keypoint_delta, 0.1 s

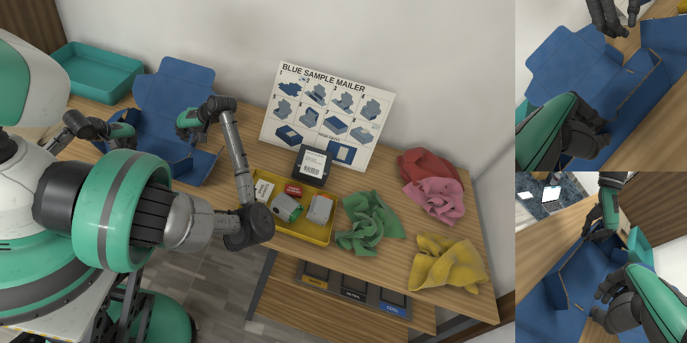R -116 727 754, 6 97 22, -96 -1 27, 10, tips 16 36 122, 21 61 124, 4 62 124, -12 60 121, -27 62 109. L -307 790 732, 5 100 6, -55 8 -83, 0, tips 16 -38 124, 21 -51 126, 3 -47 123, -13 -47 122, -28 -49 109. Base. Camera 854, 10 75 66, 99 -14 0

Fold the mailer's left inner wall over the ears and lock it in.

R522499481487505470495505467t500498502i500499500m500497501r500496500l500496500 L502509501499500499499501499t504463480i497524488m502506497r500500500l500500500 B500500500
